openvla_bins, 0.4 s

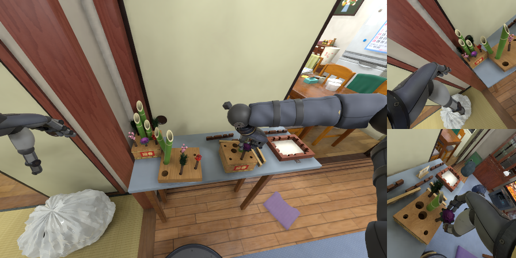R 233 74 558, -1 75 67, 95 -20 23, 38, tips 15 18 124, 24 71 125, 7 70 126, -10 42 58, -22 41 53. L -363 53 339, -1 74 67, 5 67 -74, 96, tips 15 12 123, 21 -106 124, 4 -106 125, -13 -107 122, -28 -104 102. Camera 601, 1 -74 -67

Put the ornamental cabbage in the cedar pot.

128 134 133 128 128 128 62 128 128 128 128 128 128 128 128 128 128 128 128 128 128 128 128 128 128 128 128 128 255 128 128 128 128 128 128 128 128 128 128 128 128 128 128 128
